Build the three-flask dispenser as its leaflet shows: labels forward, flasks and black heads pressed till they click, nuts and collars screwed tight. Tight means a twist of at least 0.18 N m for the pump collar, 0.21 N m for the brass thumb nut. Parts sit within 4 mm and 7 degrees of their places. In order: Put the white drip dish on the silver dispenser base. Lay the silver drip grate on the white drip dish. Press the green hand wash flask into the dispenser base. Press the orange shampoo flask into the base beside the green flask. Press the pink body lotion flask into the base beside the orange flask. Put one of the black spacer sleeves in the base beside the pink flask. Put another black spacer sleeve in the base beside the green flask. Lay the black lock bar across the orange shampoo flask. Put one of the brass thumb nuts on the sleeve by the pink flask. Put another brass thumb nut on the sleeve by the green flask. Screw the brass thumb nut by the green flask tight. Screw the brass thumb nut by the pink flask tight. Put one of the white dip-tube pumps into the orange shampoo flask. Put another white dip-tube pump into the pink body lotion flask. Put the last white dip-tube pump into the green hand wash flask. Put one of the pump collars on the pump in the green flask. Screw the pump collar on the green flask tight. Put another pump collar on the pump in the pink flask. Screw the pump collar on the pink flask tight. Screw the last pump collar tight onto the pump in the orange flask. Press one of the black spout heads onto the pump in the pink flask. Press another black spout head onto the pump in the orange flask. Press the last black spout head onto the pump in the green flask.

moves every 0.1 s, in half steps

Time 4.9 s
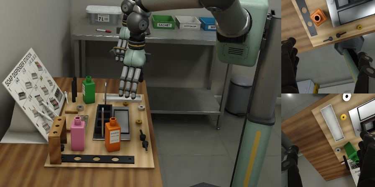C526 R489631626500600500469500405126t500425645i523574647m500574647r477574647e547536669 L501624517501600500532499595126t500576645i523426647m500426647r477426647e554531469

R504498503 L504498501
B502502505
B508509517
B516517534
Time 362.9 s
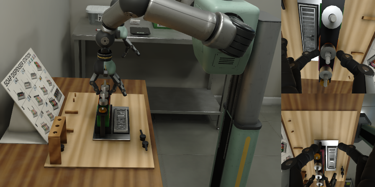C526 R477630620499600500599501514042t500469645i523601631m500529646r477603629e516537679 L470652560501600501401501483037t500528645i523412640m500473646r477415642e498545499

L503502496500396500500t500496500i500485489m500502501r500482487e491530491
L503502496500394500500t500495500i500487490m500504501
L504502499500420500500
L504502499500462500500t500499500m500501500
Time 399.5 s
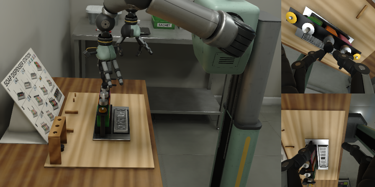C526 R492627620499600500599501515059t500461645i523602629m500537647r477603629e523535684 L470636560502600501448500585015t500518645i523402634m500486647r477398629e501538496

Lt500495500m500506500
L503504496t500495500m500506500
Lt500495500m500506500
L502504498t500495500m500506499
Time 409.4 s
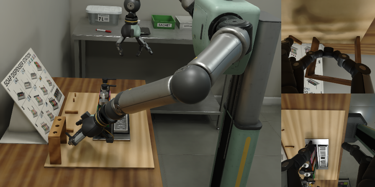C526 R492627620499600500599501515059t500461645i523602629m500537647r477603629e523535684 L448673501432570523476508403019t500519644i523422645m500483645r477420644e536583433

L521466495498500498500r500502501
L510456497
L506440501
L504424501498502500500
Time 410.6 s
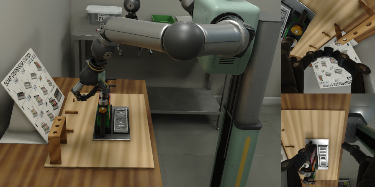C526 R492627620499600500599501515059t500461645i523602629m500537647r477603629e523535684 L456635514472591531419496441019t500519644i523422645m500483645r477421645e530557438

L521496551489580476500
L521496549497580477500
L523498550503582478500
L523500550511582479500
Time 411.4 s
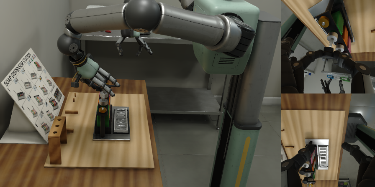C526 R492627620499600500599501515059t500461645i523602629m500537647r477603629e523535684 L466635536543581540418516555019t500519644i523422645m500483645r477421645e505549472

L519506539536558489500
L516514533531544492500
L513520520521528493500
L509516507513514496500
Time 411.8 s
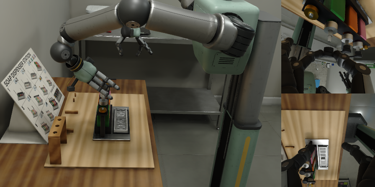C526 R492627620499600500599501515059t500461645i523602629m500537647r477603629e523535684 L469638542560569541438507578019t500519644i523422645m500483645r477421645e498550489

L506506501
hold
hold
hold
hold
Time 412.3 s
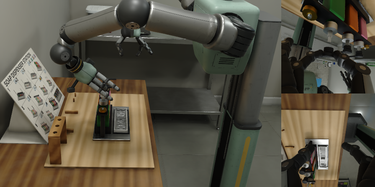C526 R492627620499600500599501515059t500461645i523602629m500537647r477603629e523535684 L470639542560569541439506579019t500519644i523422645m500483645r477421645e498551489

hold
L505502497
hold
hold
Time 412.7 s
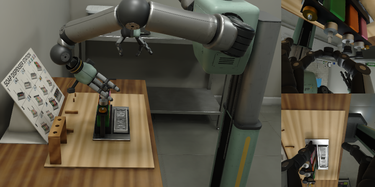C526 R492627620499600500599501515059t500461645i523602629m500537647r477603629e523535684 L470639542560569541439506579019t500519644i523422645m500483645r477421645e498552489

hold
L502502498
L502506498500500502500
L502512498500498502500
L502516498500498502500
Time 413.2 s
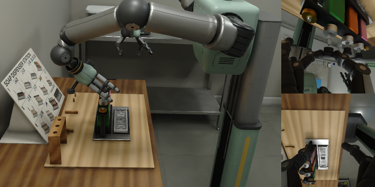C526 R492627620499600500599501515059t500461645i523602629m500537647r477603629e523535684 L469641542559569541438506578019t500519644i523422645m500483645r477421645e498553488

L502514498
L502506498
L504502499
hold
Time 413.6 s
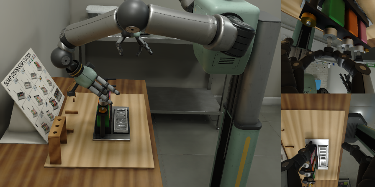C526 R492627620499600500599501515059t500461645i523602629m500537647r477603629e523535684 L469643541558570542438505578019t500519644i523422645m500483645r477421645e498554488

hold
hold
L504504499t500469483m500543472
L504506499t500468482m500545470
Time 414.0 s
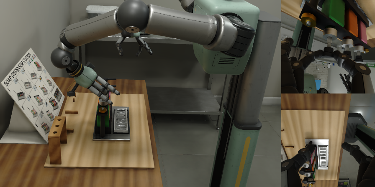C526 R492627620499600500599501515059t500461645i523602629m500537647r477603629e523535684 L469643541558570542438505578019t500519644i523422645m500483645r477421645e498554488

L504510499m500546469
L505514497t500468482
L505516497
L505516497
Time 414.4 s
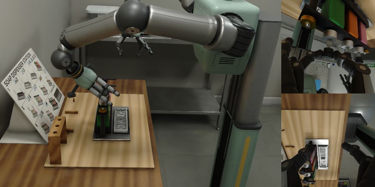C526 R492627620499600500599501515059t500461645i523602629m500537647r477603629e523535684 L470644541558570542438505578017t500517643i523422645m500483645r477421645e498555488

hold
Lt500471484
L508506501m500540472
hold
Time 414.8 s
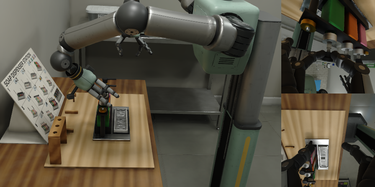C526 R491627620499600500599501515059t500461645i523602629m500537647r477603629e523535684 L469645541558570542438505578009t500514642i523422645m500487644r477421645e497555488

hold
L510504501500494500500
L508504499500490500500
L508502499500490500500
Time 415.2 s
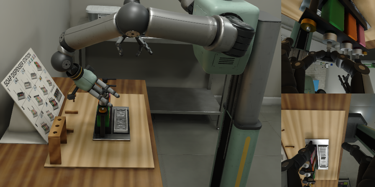C526 R492627620499600500599501515059t500461645i523602629m500537647r477603629e523535684 L469645541556570544435505576009t500514642i523422645m500488644r477421645e498556485

L508502499500492500500t500479490m500533481
Lt500493497m500512495
Lt500501500m500500501
L508502501498498500500m500499500
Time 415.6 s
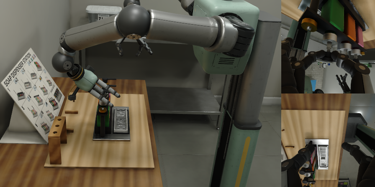C526 R492627620499600500599501515059t500461645i523602629m500537647r477603629e523535684 L469645541555570546432505573012t500516642i523422645m500486645r477421645e499557482

hold
L506502501t500501500m500500499
Lt500502500m500498500
Lt500503500m500498500
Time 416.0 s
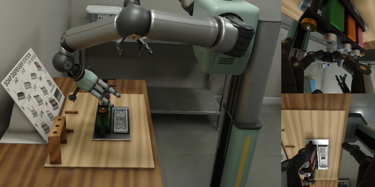C526 R492627620499600500599501515059t500461645i523602629m500537647r477603629e523535684 L469645541554570546432505573016t500518642i523422645m500484644r477421645e499557482

Lm500498500
Lm500499500
hold
hold
L504498501497502506500t500503501i500493497m500496501r500493496
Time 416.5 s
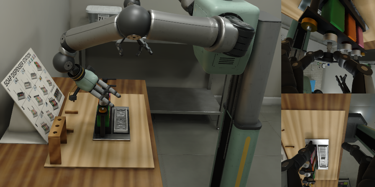C526 R492627620499600500599501515059t500461645i523602629m500537647r477603629e523535684 L469646541554570546432505573019t500520642i523422645m500483644r477421645e499557482

L506496501492504515500t500505502i500486492m500494501r500486492
L508492503484506528500t500506502i500486492m500494501r500483489
L510488503476510539500t500504502i500487491m500496501r500487491
L511486506469514548500t500503501i500489492m500497501r500490492
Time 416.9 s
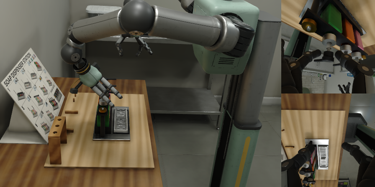C526 R492627620499600500599501515059t500461645i523602629m500537647r477603629e523535684 L470645541542584535435501576030t500525644i523407637m500477646r477405635e502551477

L511484508462516553500t500502501i500491493r500493494
L509486509465514549500r500495496
L507490509467512544500
L505494505475510531500i500498499
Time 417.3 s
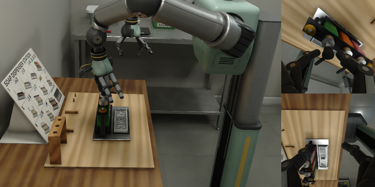C526 R492627620499600500599501515059t500461645i523602629m500537647r477603629e523535684 L471643543509599508443499582033t500526645i523399630m500476646r477398629e504539481

L504496501485506518500
L504498499
hold
L503498496500500500500
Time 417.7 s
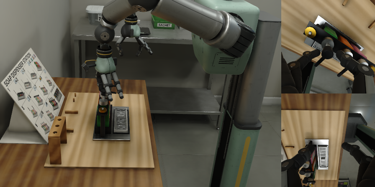C526 R492627620499600500599501515059t500461645i523602629m500537647r477603629e523535684 L471643543501600502446500584033t500526645i523399631m500475646r477398629e504537484

Li500498498
Lt500498500i500498498m500501500
L504500499t500495500m500504500
L505500497
Lt500495500i500498498m500504500
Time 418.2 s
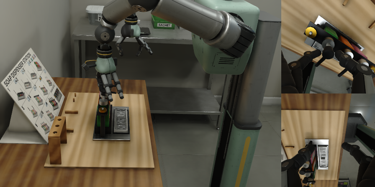C526 R492627620499600500599501515059t500461645i523602629m500537647r477603629e523535684 L472643543502600501446500584027t500523645i523399631m500478646r477398629e505537483

Lt500495500m500504500
Lt500501500m500504500
Lt500499500m500501500
L502498498500496500500t500492497i500499499m500510496r500503502
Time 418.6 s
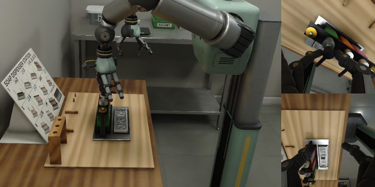C526 R492627620499600500599501515059t500461645i523602629m500537647r477603629e523535684 L472643543502600501446500584024t500522645i523400631m500481646r477398629e505537483

L500498498500492500500t500484494i500502502m500520491r500506505
L500500498500490500500t500480492i500505504m500526488r500506505
L501498496500490500500i500507505r500506505
L501498496500492500500i500507505m500526488r500506505
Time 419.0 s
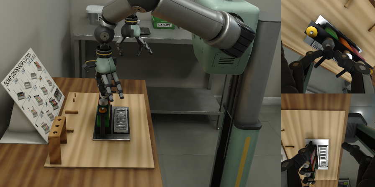C526 R492627620499600500599501515059t500461645i523602629m500537647r477603629e523535684 L471643543502600501440500580020t500519644i523407637m500482645r477405635e504537483

L503500496500496500500i500507505r500507505
Li500507504r500507504
Li500506504r500506504
Li500504502r500507504
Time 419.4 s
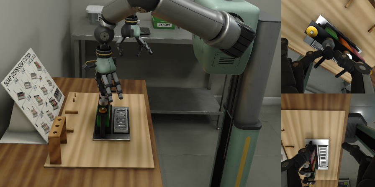C526 R492627620499600500599501515059t500461645i523602629m500537647r477603629e523535684 L471643543502600501439500579020t500519644i523414641m500482645r477412640e504537483

Li500504502r500507504
Lt500477490i500502501m500532484r500504502
Lt500465479i500502501m500548465
Lt500467481m500545469r500501500
Lt500488496i500501500m500517493r500499500
